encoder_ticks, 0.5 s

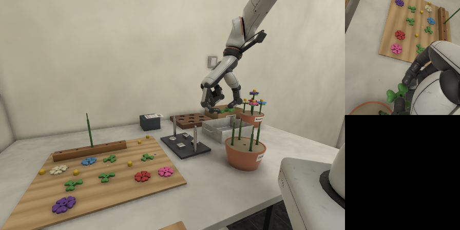R joints 56 5 120 6 71 -115, 332 -286 217, -28 -3 -96, 86 44 -26, 15, tips 25 41 154, 24 91 157, 9 64 89, -14 61 79, -31 60 72. Torso joints 582. Base. Camera 290 298 365, 37 -89 -27, -92 -38 -1
2690,2103,3411,2120,2858,744,15,25,41,154,24,91,157,9,64,89,-14,61,79,-31,60,72,582,0,0,2048

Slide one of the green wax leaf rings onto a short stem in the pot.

2956,2113,3427,2210,2926,478,0,25,47,153,25,84,154,9,64,89,-14,61,79,-31,60,73,582,0,0,2048
